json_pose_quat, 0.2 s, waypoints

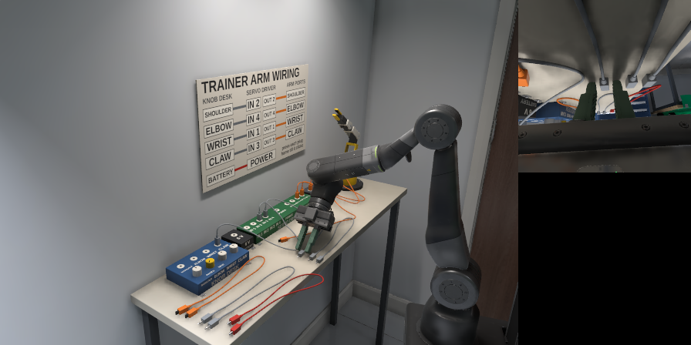R 484 30 840, 17 68 -71, -97 24 0, 21. Base. Camera 247 1079 1463, 32 -89 -34, -94 -33 -1
{"arm": {"position": [0.484, 0.030, 0.840], "rotation": [0.299, -0.569, 0.729, 0.236], "gripper": 0.021}, "base": [0.000, 0.000, 0.000]}

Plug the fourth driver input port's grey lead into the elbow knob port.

{"arm": {"position": [0.484, 0.034, 0.837], "rotation": [0.299, -0.570, 0.728, 0.234]}, "base": [-0.001, 0.000, 0.000]}
